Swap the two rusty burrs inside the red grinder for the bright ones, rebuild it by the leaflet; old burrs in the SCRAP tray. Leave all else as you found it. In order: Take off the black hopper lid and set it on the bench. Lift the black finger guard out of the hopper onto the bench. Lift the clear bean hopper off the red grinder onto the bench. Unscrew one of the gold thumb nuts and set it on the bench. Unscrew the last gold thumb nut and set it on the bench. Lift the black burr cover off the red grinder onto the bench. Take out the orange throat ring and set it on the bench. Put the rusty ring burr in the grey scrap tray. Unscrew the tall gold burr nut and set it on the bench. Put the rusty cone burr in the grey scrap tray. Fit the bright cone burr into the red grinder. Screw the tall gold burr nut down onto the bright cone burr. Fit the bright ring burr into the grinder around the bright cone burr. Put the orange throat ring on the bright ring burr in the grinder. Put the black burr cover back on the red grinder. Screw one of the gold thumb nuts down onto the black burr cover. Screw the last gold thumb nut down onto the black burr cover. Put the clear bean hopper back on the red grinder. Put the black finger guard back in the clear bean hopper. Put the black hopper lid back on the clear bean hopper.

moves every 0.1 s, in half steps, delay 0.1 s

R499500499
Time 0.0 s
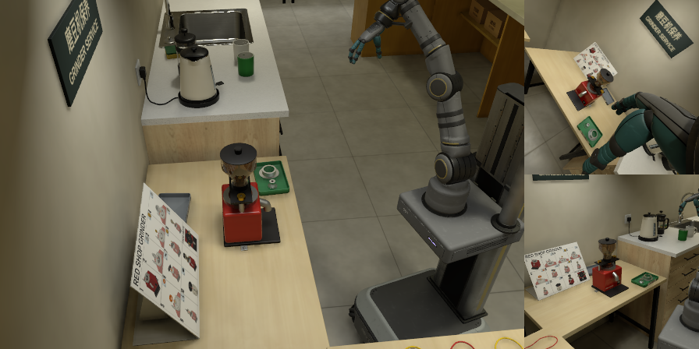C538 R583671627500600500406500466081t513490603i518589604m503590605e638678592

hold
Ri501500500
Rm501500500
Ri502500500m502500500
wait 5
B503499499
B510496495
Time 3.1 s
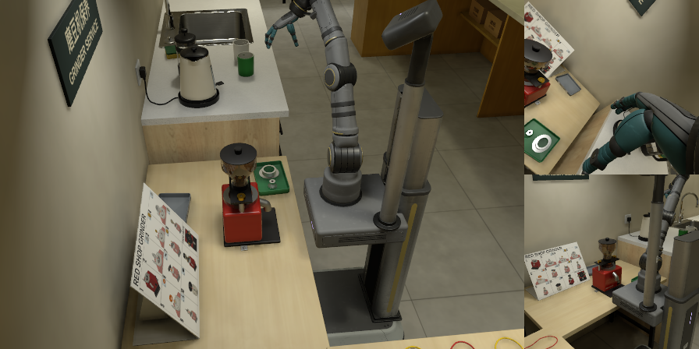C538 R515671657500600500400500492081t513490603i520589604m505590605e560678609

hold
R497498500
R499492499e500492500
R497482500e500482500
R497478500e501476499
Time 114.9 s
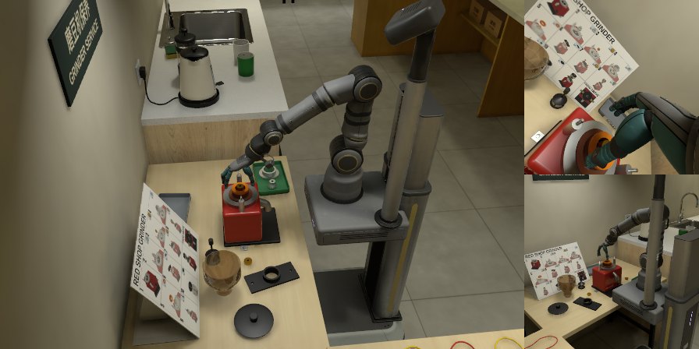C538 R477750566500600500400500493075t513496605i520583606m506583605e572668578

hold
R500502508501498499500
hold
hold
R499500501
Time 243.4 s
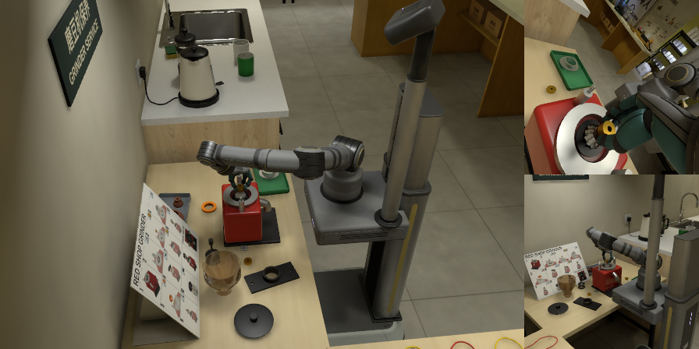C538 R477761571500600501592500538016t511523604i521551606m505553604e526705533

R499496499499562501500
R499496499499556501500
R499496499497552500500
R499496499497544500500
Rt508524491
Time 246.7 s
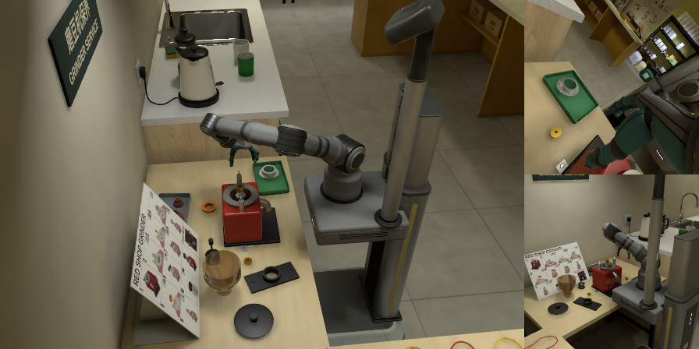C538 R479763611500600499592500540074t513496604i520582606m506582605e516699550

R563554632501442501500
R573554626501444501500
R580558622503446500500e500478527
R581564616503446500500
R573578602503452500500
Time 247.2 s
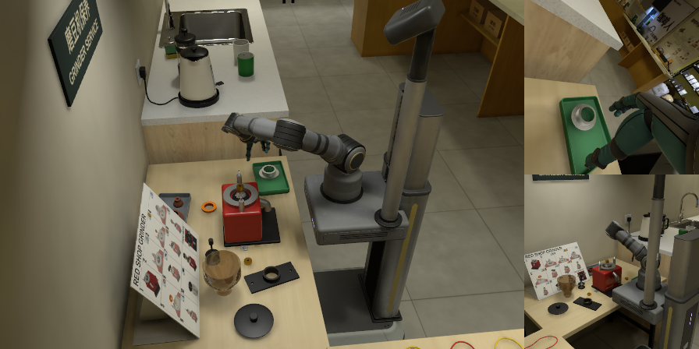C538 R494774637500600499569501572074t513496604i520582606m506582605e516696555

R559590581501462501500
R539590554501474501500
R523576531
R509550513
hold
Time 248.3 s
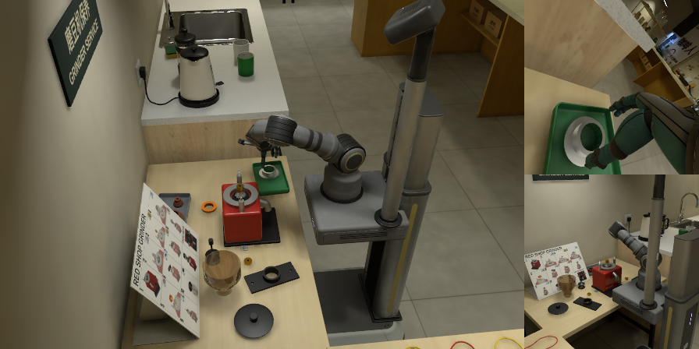C538 R502792648500600500555500584072t513497604i520581606m505581605e510700563

R500554497501500499500t500505500i500496500m500495500
R500564497t500505500i500497500m500495500e476548501
R500554500t500505500i500497500m500495500e479546498
R500534500t500505500i500496500m500495500e487530498
Rt500505500m500495500e496512498
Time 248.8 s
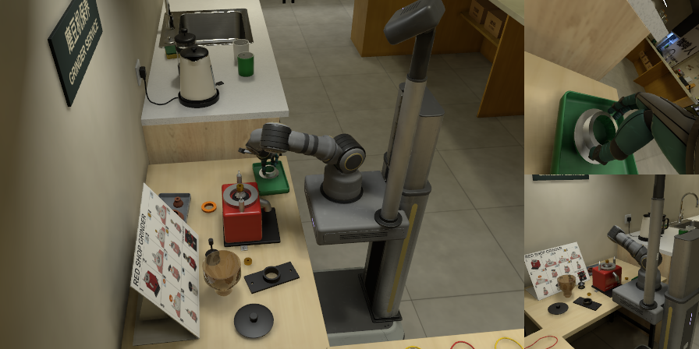C538 R502802648501600500555499584057t513505604i520575606m505573605e506708564

Rt500499500i500496500m500495500
Rt500499500i500496500m500500499
Ri500496500m500501500
Ri500496500m500501500
Rt501513500i499495500m500493500
R499500499t502527497i499489499m500486498
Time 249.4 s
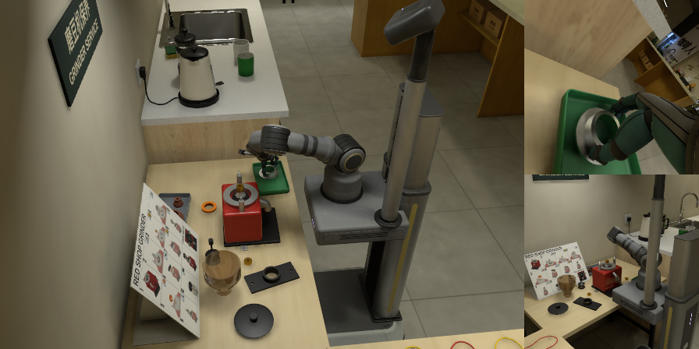C538 R502803648500600500555499584054t513505604i520571606m505571605e506708564

Rt503537492i499483498m500482496
hold
Rt503536491i498481497m499482495
hold
hold
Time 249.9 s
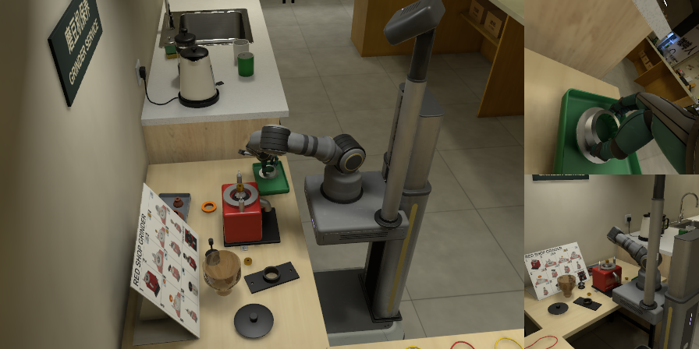C538 R502803647500600500555500584050t513508605i520571606m505570605e506708563

hold
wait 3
R500498500
R500488500
R500476500
R500462500
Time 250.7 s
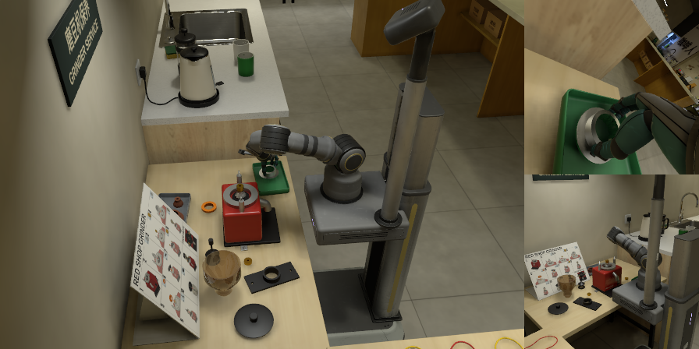C538 R502801647500600500555500584050t513508605i520571606m504570605e506707563

R500448500
R499432499500498500500
R496414493500496500500t502536491
R492392480500488500500
R487376460500482500500
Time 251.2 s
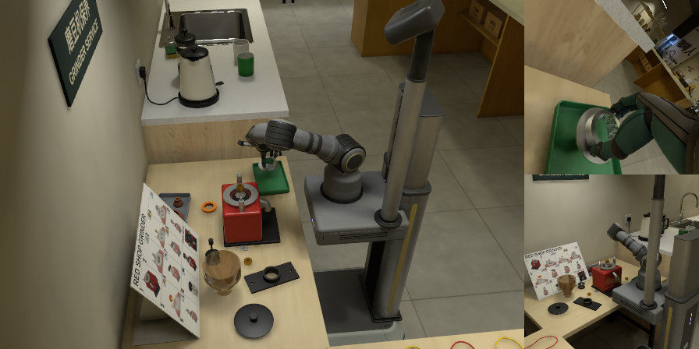C538 R502787646500600500553500585050t513508605i520571606m504570605e512699559

R481370438500470500500
R475376420500462500500
R470388403499454499500
R464402391499450499500
R460414381499444499500
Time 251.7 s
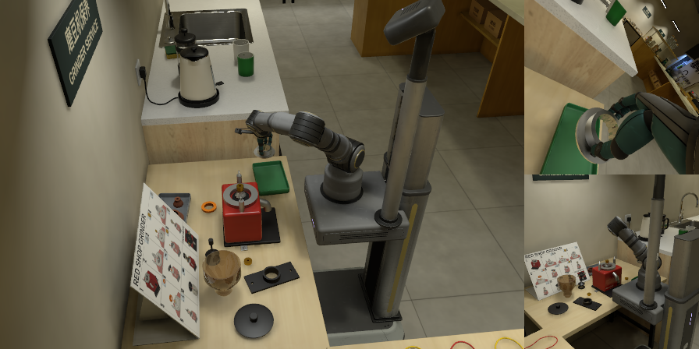C538 R496762630500600500528500596050t512508605i520571606m504570605e534686544

R458422375500440500500
R457428371500438500500
R455432367500436500500
R454436365500436500500
R454438365500436500500t501536491
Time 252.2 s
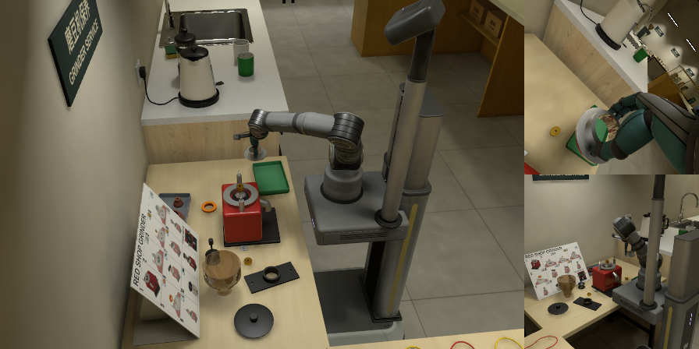C538 R488748604500600501485499599050t512508605i520570606m504570605e559683536

R454448362500434500500
R453460361500434500500
R455494367499436499500
R459524382499444499500
R470550418499460499500
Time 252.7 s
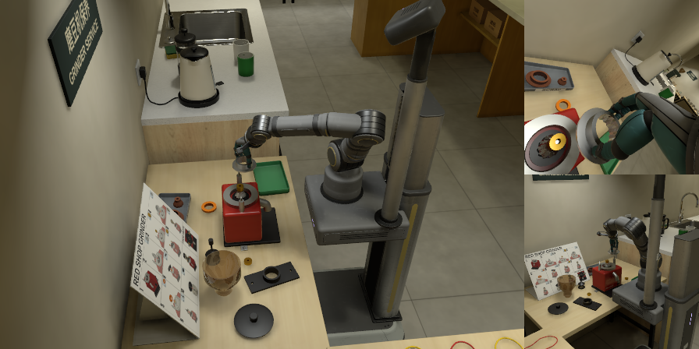C538 R479742576500600501443500582050t511508605i520570606m504570605e571681539

R482554451499478501500
R491542481499490501500
Rt504535491
hold
hold
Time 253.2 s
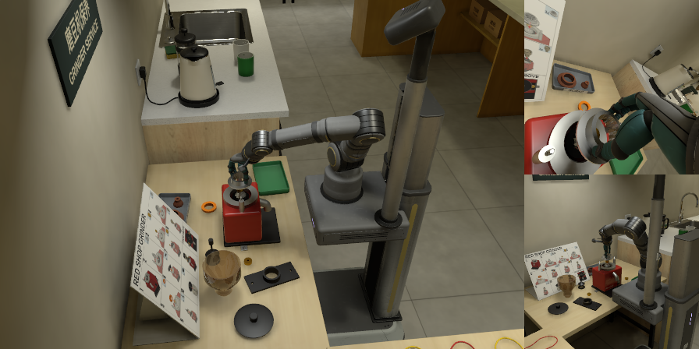C538 R477750570500600500435500576050t511508605i520570606m504570605e570681539

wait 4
R500498503
hold
hold
hold
R499516501
R500536503499500501500
R500552503t505536491m501482496
R500558503
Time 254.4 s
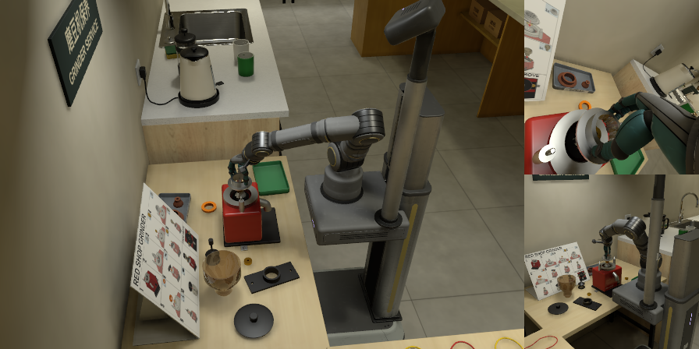C538 R477754570500600500435500576050t511508605i520570606m504570605e568681538

R499556501
R499550501
R499534501
hold
hold
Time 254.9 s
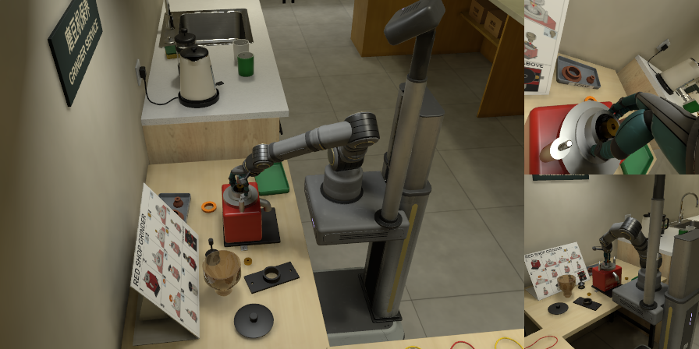C538 R477764570499600500435500576050t512508605i520570606m506570605e565683536

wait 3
Rt501519497i499490499m500491498
Rt500499500i500499500m500499500
R499498501i500501500m500501500
Rt500499500i500502500m500502500
Rt500499500i500502500m500502500
Rt500498500i500503500m500503500
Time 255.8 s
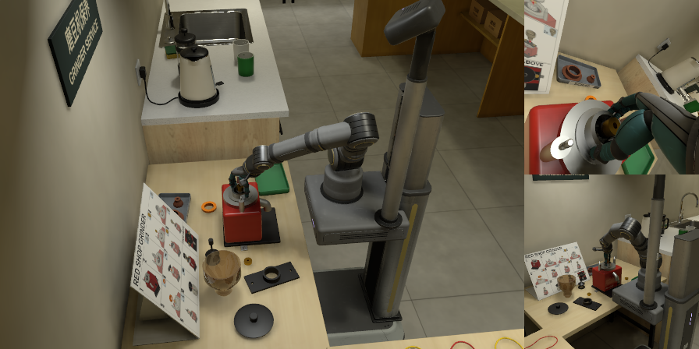C538 R477764570499600500435500576056t512504605i520573606m506573605e565683536

Rt501492499i500508500m500508500
Rt501490500i500512500m500511500
Rt500493500i500508500m500508500
Ri500502500m500503500
R499490501
R499470501t500501500
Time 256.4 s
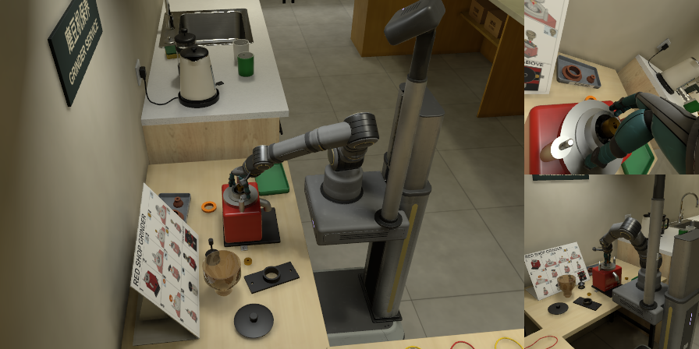C538 R477764570499600500435500576076t513495605i520583606m506583606e565683536

R499446501
R497424503500498500500
R486416508500480500500
R464418517500450500500
R442444529500420500500
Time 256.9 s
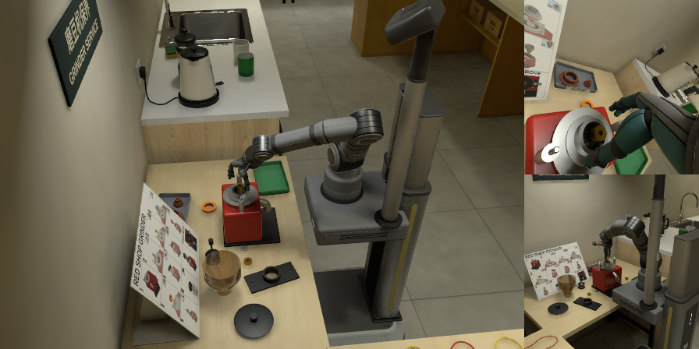C538 R476751570499600500431500573074t513496605i520583606m506583606e569678542

R425482540501400499500
R418518544501390499500
R415540544501384501500
R415554546500382503500e395514748
R416564548500382503500e392566756
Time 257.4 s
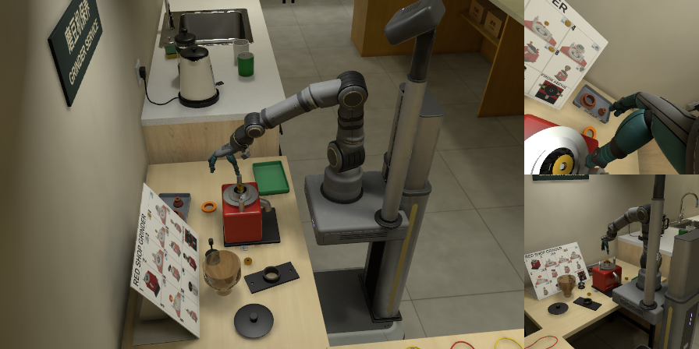C538 R461750578501600500400501509074t513496605i520583606m506583606e555668583

R420574558500386503500e396616750
R430588568500392503500
R444606574500406503500
R461624569499426501500
R475636556500448500500
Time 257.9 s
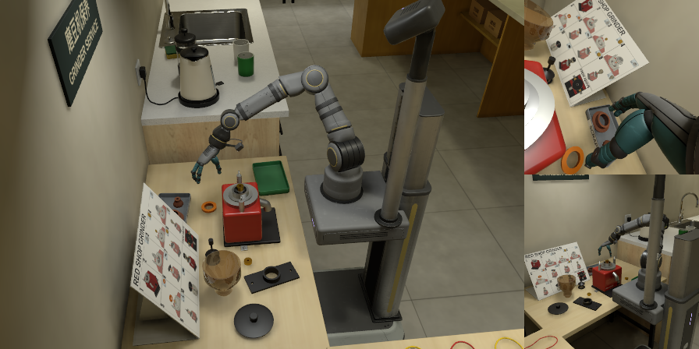C538 R446767591500600500422500437074t513496605i520583606m506583606e535696624

R487638536500466500500
R495626521
R498600510501492501500
R500566503
R500534500
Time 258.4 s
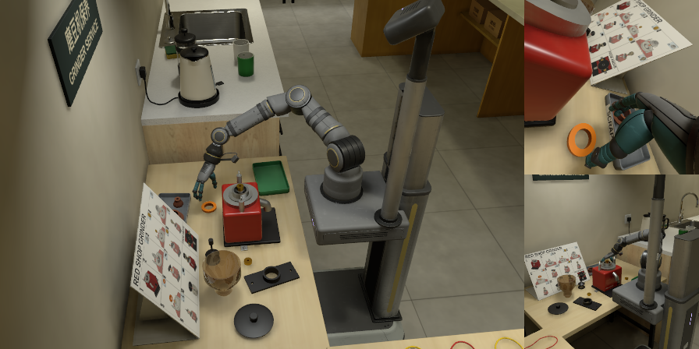C538 R444792597500600500437500423074t513496605i520583606m506583606e528714630

R500514500500500500500
hold
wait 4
R501498499
hold
hold
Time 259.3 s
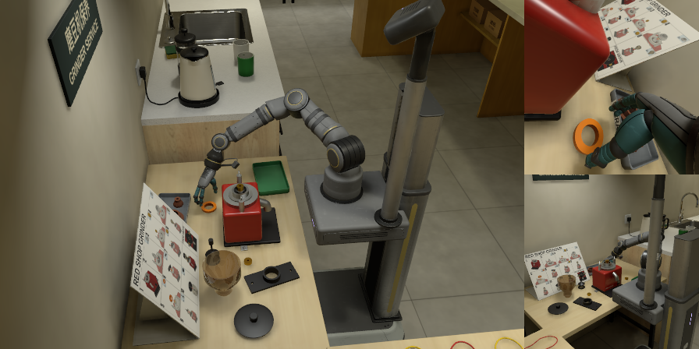C538 R444795597500600500437500423074t513496605i520583606m506583606e528715630

hold
R499522499t500502500i500499500m500498500
R499546499t500505500i500497500m500496500
R500564497m500496500
R501564499t500504500i500497500m500496500
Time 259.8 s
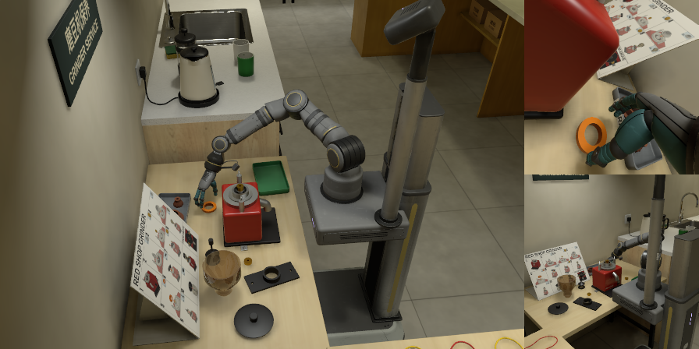C538 R444801597500600500437500423067t513500605i520580606m506580606e527718630

R500544500t500504500i500497500m500496500
Rt500504500m500495500
R500506500t500504500i500498500m500495500
Rt500504500i500498500m500495500
Rt500504500m500495500
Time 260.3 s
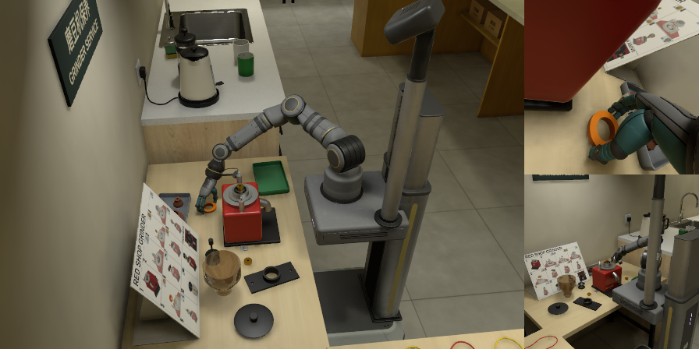C538 R444806597500600500437500423057t513505605i520577606m505573606e526721630

Rt500504500i500498500m500495500
Rt500499500i500498500m500500499
hold
Ri500497500m500501500
hold
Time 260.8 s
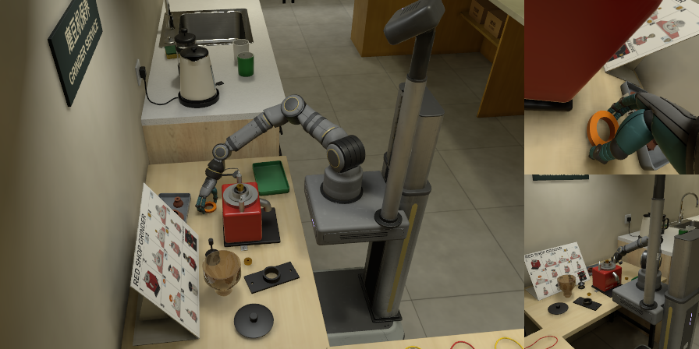C538 R444806597500600500437500423056t513505605i520574606m505573605e526721630

hold
Ri500497500
hold
Ri500502500
R500496500t500506500i500500499m500497499
R500488500t500513500i499496500m500494499
R500472500t501517499i499493500m500492499
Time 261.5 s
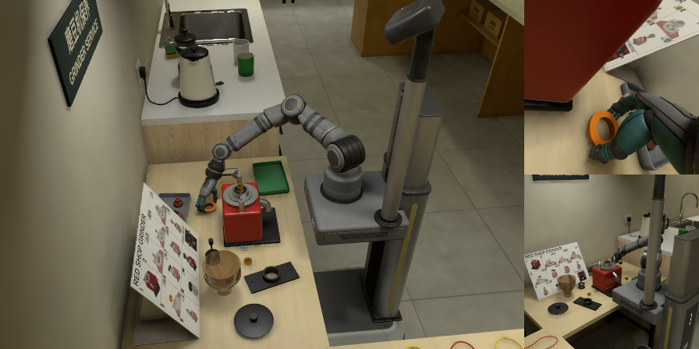C538 R444806597500600500437500423053t513507605i520572605m505572605e526721630

R500454500i499493500m500492499
R500426500t501516498i499491499m500491498
R500398500e523444498
R500374497500502500500e527432494
R500360494500506500500m500492499e533424488
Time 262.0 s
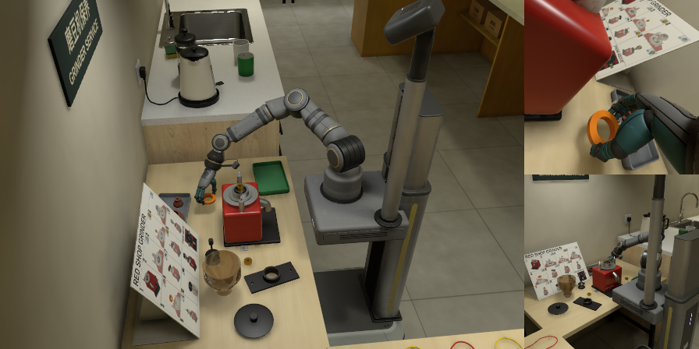C538 R444790597500600500436500423051t513508605i520571605m505570605e529712629

R503354489500512500500e535418481
R505352485500518500500
R510360469499534499500
R516376452499558499500
R529402437499582499500
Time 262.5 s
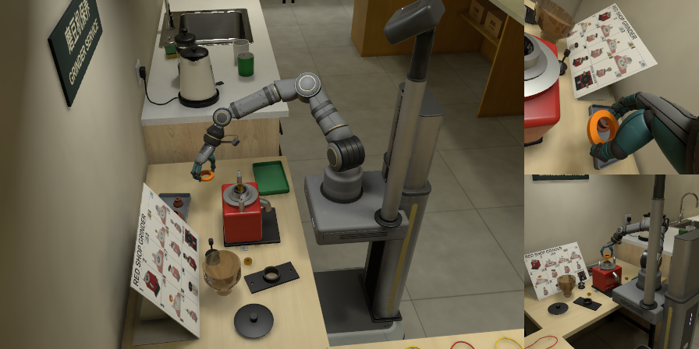C538 R445761593500600500424500435051t513508605i520571605m505571605e538692622

R545432431501600499500
R562456434501610499500
R576470440500614500500
R584472446499616501500
R589472452500616503500
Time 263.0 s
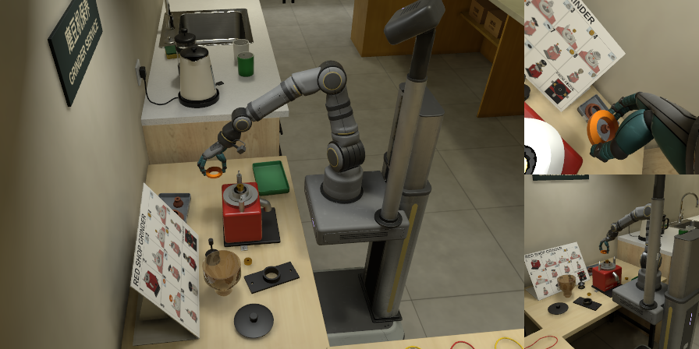C538 R458751579501600500400501505051t513508605i520571605m505571605e553668583

R589478455500614503500e585502353
R588490459501610501500e568516371
R575510466503596500500
R556528475501570499500
R533532486501544499500
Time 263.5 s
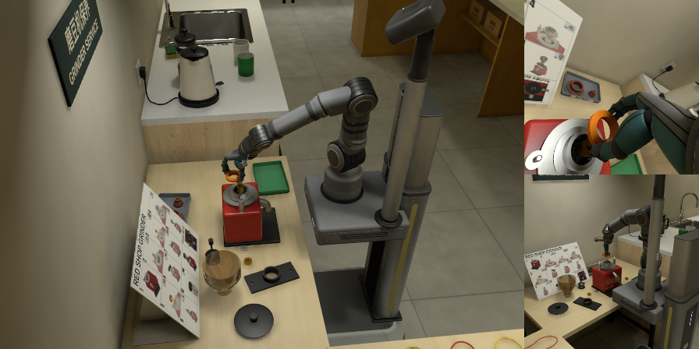C538 R475750571500600500429499570051t513508605i520571605m505571605e566670558

R514524495
R504510499
Rt500516498i500492500
hold
hold
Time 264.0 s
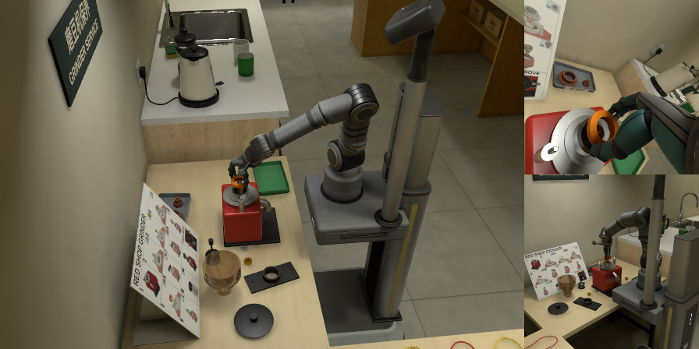C538 R477753570500600501435500576051t513508604i520571605m505571605e566671555

R500516503
R500532503
R500546503
R500544503
R500532503
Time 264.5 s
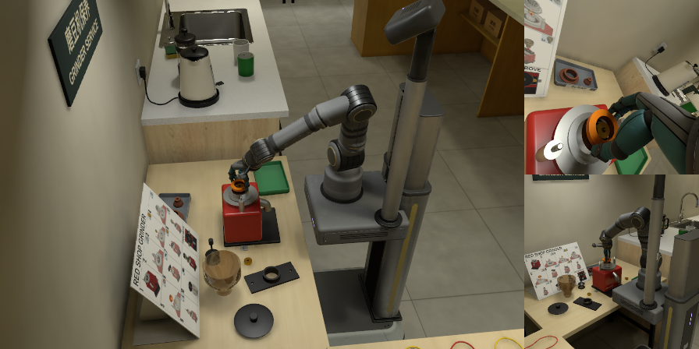C538 R477759570500600501435500576050t512508604i521571605m505570605e563672553

hold
hold
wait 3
Rt501508500i499496500m500496500
R497498500t500499500i500499500m500499500
Ri500501500m500501500
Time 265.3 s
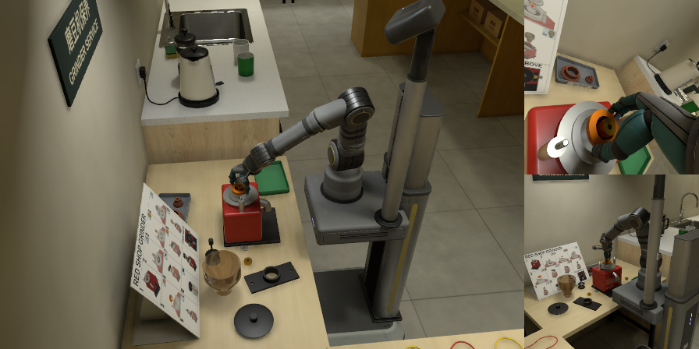C538 R477761570500600500435500576051t511508604i521571606m505570605e562672552

Rt500499500i500502500m500502500
Rt500499500i500503500m500502500
Rt500498500i500503500m500503500
Rt501492500i500508500m500508500
Rt501490500i500508500m500510500
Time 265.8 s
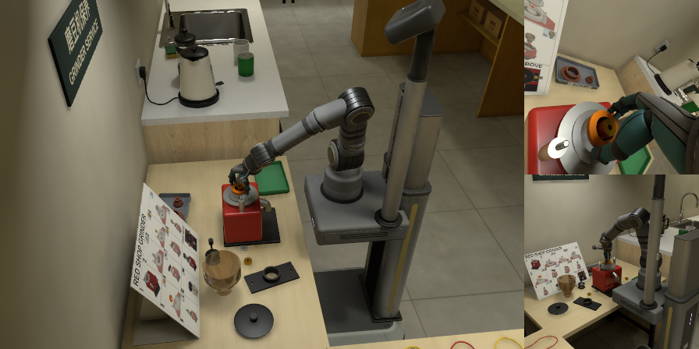C538 R477761570500600500435500576057t511505604i521575606m505574605e562672552

Ri499506500
Rt501497500
R500500503
hold
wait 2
R499480501
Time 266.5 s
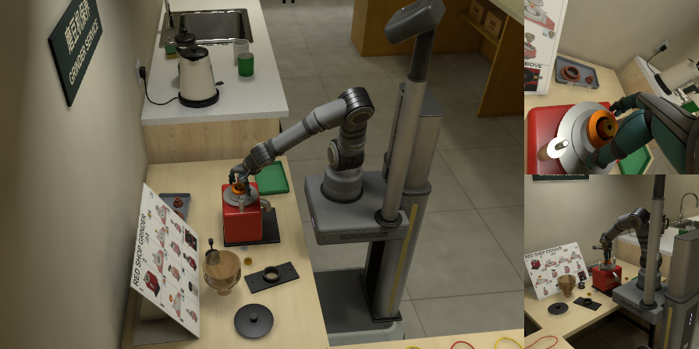C538 R477761570500600500435500576074t512496604i520583606m505583605e562672552

R499460501
R502434496500498500500
R508422482500494500500
R523424448499484499500
R537436414499474499500
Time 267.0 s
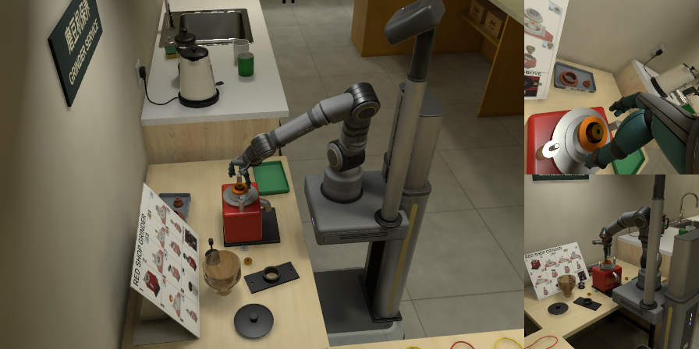C538 R478749567500600500433500574074t512496604i520583606m505583605e569671556

R551466387499464499500
R557494373500460500500e559510508
R559520369500458500500e539504516
R557538368500458500500
R556554372499460499500
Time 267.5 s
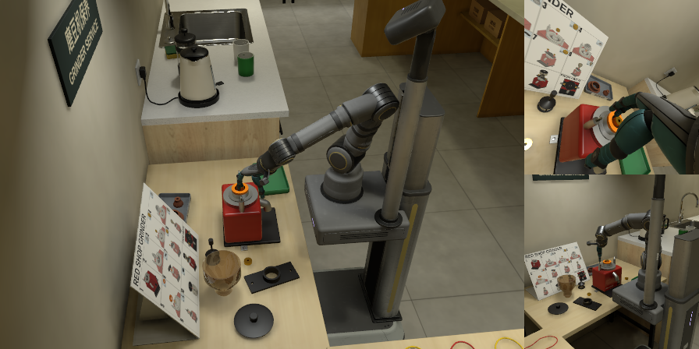C538 R489748542500600501415499553074t512496604i520583606m505583605e581672558

R553568377499460499500
R548584390499464499500e484508471
R542598401499468499500e473510459
R536614418499474499500e468520442
R528626433497478500500e467532427
